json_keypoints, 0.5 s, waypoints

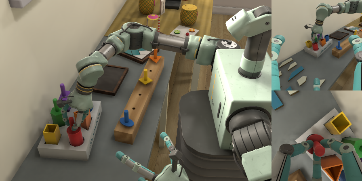R 608 -4 148, 33 19 -92, 32 -94 -8, 16, tips 0 -17 146, 17 8 146, -11 7 146. L 345 262 301, 63 -77 -14, -69 -63 36, 142, tips 0 82 147, 71 -41 147, -71 -41 147. Base. Camera 332 760 943, 4 -77 -64, -100 -4 -2
{"right": {"points": [568.2, -26.8, 259.2, 601.9, 13.4, 149.7, 613.5, -20.9, 146.7], "thumb": [0.0, -16.8, 146.5], "index": [16.8, 7.8, 145.6], "middle": [-11.1, 7.2, 145.7]}, "left": {"points": [269.5, 354.1, 318.3, 288.8, 211.1, 329.8, 400.6, 313.4, 272.2], "thumb": [0.0, 82.0, 146.6], "index": [71.1, -41.1, 146.5], "middle": [-71.1, -41.0, 146.5]}, "base": [0.0, 0.0, 0.000]}

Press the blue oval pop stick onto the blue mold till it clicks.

{"right": {"points": [558.4, -33.9, 316.1, 587.8, 18.0, 208.1, 607.1, -35.5, 202.8], "thumb": [0.0, -26.0, 146.5], "index": [24.4, 13.4, 146.5], "middle": [-22.1, 13.7, 146.7]}, "left": {"points": [268.3, 353.9, 318.4, 287.6, 210.8, 329.8, 399.5, 313.1, 272.6]}, "base": [0.1, 0.0, 0.000]}
